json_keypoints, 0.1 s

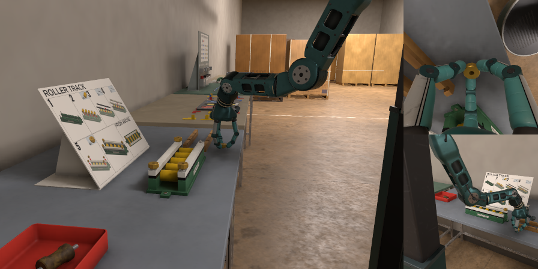R 427 -306 26, 0 0 -100, -41 91 0, 21, tips 0 -18 152, 17 10 152, -17 10 152. Base. Camera 442 895 349, 5 -97 -23, -100 -5 0
{"arm": {"points": [427.7, -305.6, 146.1, 435.8, -324.6, 26.1, 418.9, -287.0, 26.1], "thumb": [0.0, -18.0, 152.0], "index": [17.0, 9.8, 152.0], "middle": [-16.6, 9.6, 152.1]}, "base": [0.0, 0.0, 0.000]}

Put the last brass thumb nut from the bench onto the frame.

{"arm": {"points": [428.5, -303.6, 171.0, 434.1, -315.6, 51.0, 422.3, -292.0, 51.0], "thumb": [0.0, -7.0, 146.6], "index": [4.4, 2.0, 145.0], "middle": [-2.1, 1.5, 144.7]}}
